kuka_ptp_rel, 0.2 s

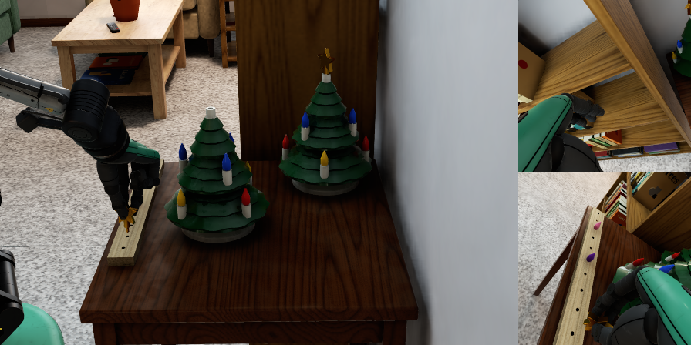R joints 69 109 -87 101 137 -53 -86, 333 -494 83, 1 -1 -100, 59 81 0, 4, tips 15 37 124, 24 55 125, 6 55 125, -10 40 60, -21 40 54. L joints 109 11 -79 96 65 -98 80, 490 -84 323, 0 0 -100, -100 0 0, 96, tips 15 12 123, 21 -106 124, 4 -106 125, -13 -107 122, -28 -104 102. Torso joints 222. Camera 169 -1526 605, 31 85 -42, 93 -36 -3

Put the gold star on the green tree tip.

R: PTP_REL {A1 -0.67, A2 1.82, A3 3.35, A4 3.04, A5 -1.88, A6 3.62, A7 10.07}
R: GRIP(0.0)
R: SET_ring({ring_x 0.1, ring_y 0.9, ring_z -1.7})
R: SET_little({little_x -0.8, little_y 0.3, little_z -1.9})
